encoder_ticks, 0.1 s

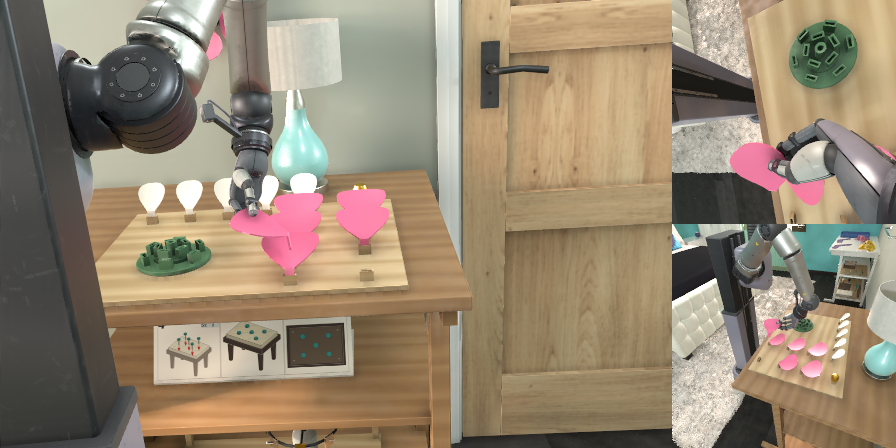R joints 145 21 -7 118 -20 -60 -24, 293 -244 912, -92 -23 -32, 22 39 -90, 0, tips 13 33 104, 18 45 106, 3 45 105, -10 43 102. Torso joints 747. Base. Camera -649 -340 1237, 94 -3 -35, -6 -100 -7
3692,2282,1968,3395,1816,1364,1776,0,13,33,104,18,45,106,3,45,105,-10,43,102,747,0,0,2048

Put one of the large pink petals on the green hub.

3683,2214,2063,3438,1791,1383,1770,0,12,41,101,17,40,104,3,43,104,-10,41,102,747,0,0,2048
